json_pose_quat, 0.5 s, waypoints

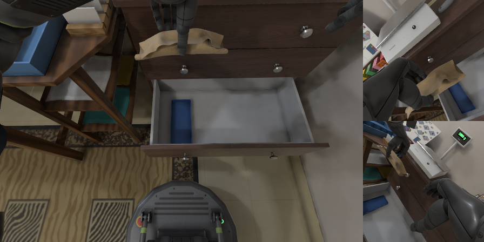R 413 -274 944, 24 16 -96, 81 51 29, 81, tips 15 -2 125, 21 95 125, 4 95 126, -13 95 122, -28 95 107. L 506 -16 895, 1 0 -100, -100 -1 -1, 39, tips 15 -13 124, 21 -66 127, 3 -69 126, -13 -66 121, -27 -60 109. Base. Head 0 49. Camera 226 -18 1127, 38 1 -92, 0 -100 -2
{"right": {"position": [0.413, -0.274, 0.944], "rotation": [0.069, 0.478, 0.866, 0.128], "gripper": 0.081, "thumb": [0.015, -0.002, 0.125], "index": [0.021, 0.095, 0.125], "middle": [0.004, 0.095, 0.126], "ring": [-0.013, 0.095, 0.122], "little": [-0.028, 0.095, 0.107]}, "left": {"position": [0.506, -0.016, 0.895], "rotation": [0.003, -0.711, 0.704, -0.003], "gripper": 0.039, "thumb": [0.015, -0.013, 0.124], "index": [0.021, -0.066, 0.127], "middle": [0.003, -0.069, 0.126], "ring": [-0.013, -0.066, 0.121], "little": [-0.027, -0.060, 0.109]}, "base": [0.000, 0.000, 0.000], "head": [0.000, 0.851]}

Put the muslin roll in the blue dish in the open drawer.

{"right": {"position": [0.417, -0.274, 0.954], "rotation": [0.064, 0.477, 0.868, 0.123], "thumb": [0.015, -0.001, 0.125], "ring": [-0.012, 0.095, 0.122], "little": [-0.028, 0.096, 0.107]}, "left": {"position": [0.510, -0.016, 0.901], "rotation": [0.001, -0.708, 0.706, 0.002], "gripper": 0.025, "thumb": [0.016, -0.028, 0.123], "index": [0.020, -0.055, 0.124], "middle": [0.004, -0.062, 0.124]}, "head": [0.000, 0.849]}
